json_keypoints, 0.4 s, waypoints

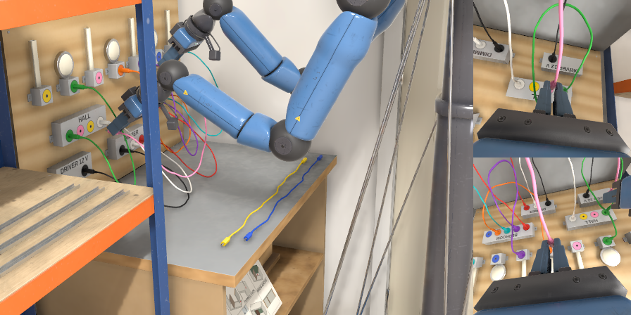R 644 31 363, 71 0 -71, 0 100 0, 11. L 696 213 230, 76 0 -65, 0 100 0, 11. Base. Camera -216 1583 690, 37 -87 -32, -92 -39 -2
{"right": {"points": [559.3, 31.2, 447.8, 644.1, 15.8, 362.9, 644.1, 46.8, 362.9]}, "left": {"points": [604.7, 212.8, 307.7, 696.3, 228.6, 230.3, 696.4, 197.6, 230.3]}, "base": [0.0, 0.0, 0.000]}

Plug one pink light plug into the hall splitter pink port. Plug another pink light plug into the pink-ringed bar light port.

{"right": {"points": [559.5, 31.2, 447.8, 644.2, 21.3, 362.8, 644.2, 41.3, 362.8]}, "left": {"points": [659.3, 213.0, 306.3, 744.5, 223.4, 221.9, 744.6, 203.3, 221.9]}, "base": [-0.1, 0.0, 0.000]}
